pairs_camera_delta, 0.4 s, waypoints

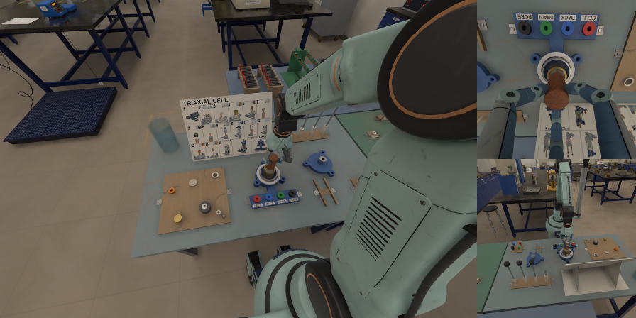R 142 -3 652, -1 57 82, -94 -29 19, 33, tips 0 -24 146, 21 12 146, -21 12 146. Base. Camera 683, 0 -57 -82

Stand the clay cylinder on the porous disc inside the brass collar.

position x=-1 y=+2 z=+3 rotation rx=+0.1 ry=+0.1 rz=-0.1 grip=-15 thumb thumb_x=+0 thumb_y=+9 thumb_z=-3 index index_x=-11 index_y=-7 index_z=-5 middle middle_x=+10 middle_y=-6 middle_z=-4
